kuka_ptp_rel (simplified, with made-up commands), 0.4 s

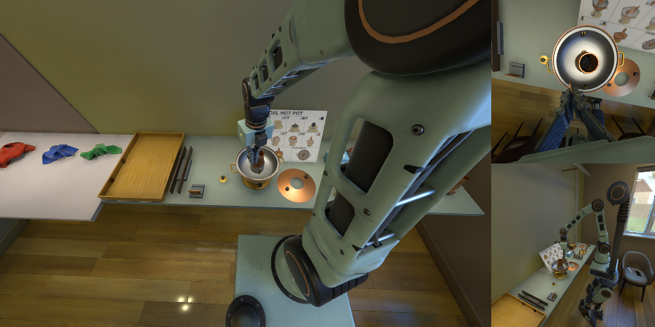R joints -24 9 -3 126 1 45 -8, 373 129 991, 1 1 -100, 46 -89 0, 1. Torso joints 367. Base. Camera -7 138 1493, 58 3 -81, 5 -100 0

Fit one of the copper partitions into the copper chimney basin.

PTP_REL {A1 2.87, A2 -1.03, A3 -2.83, A4 1.25, A5 0.40, A6 0.05, A7 2.54}
GRIP(0.3)
